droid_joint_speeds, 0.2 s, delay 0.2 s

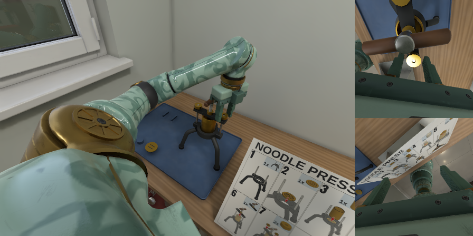R joints 121 8 -100 79 -98 109 -146, 457 2 1227, 0 0 -100, 0 -100 0, 110. L joints 53 55 -32 102 137 -155 -174, 448 380 1090, 0 0 -100, 100 0 0, 40. Torso joints 408. Base. Camera 86 74 1454, 38 66 -64, 87 -50 0

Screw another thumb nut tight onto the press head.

[-0.02, 0.00, 0.00, 0.01, 0.00, -0.01, 0.01, 0.00, 0.18, 0.14, -0.32, -0.01, -0.26, 0.49, 1.49, 0.63, 0.007, 0.000, 0.000, 0.00]
